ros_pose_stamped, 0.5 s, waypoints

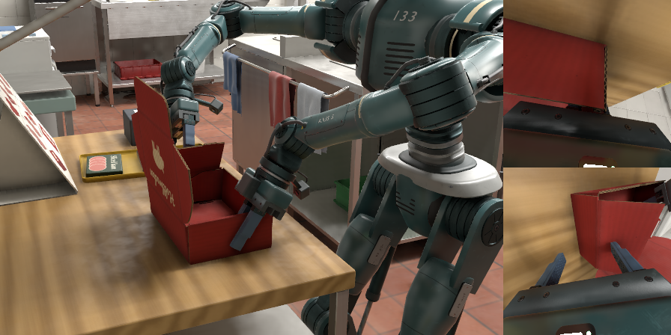R 497 -168 89, 24 58 -78, -12 82 56, 84. L 500 101 28, 57 -3 -82, 5 100 0, 15. Base. Camera 930 996 523, -43 -84 -34, -89 46 0
right_pose: {position: {x: 0.4972, y: -0.1685, z: 0.0888}, orientation: {x: -0.020, y: 0.943, z: 0.302, w: 0.135}}
right_gripper: {position: 0.0845}
left_pose: {position: {x: 0.5004, y: 0.1010, z: 0.0281}, orientation: {x: 0.024, y: 0.954, z: -0.007, w: 0.297}}
left_gripper: {position: 0.0149}
base: {forward: 0.0000, left: 0.0000, turn_left: 0.000}

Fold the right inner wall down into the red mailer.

right_pose: {position: {x: 0.4959, y: -0.1284, z: 0.0729}, orientation: {x: -0.042, y: 0.940, z: 0.245, w: 0.233}}
right_gripper: {position: 0.0557}
left_pose: {position: {x: 0.5010, y: 0.1004, z: 0.0234}, orientation: {x: 0.023, y: 0.953, z: -0.007, w: 0.302}}
base: {forward: -0.0001, left: -0.0001, turn_left: 0.000}
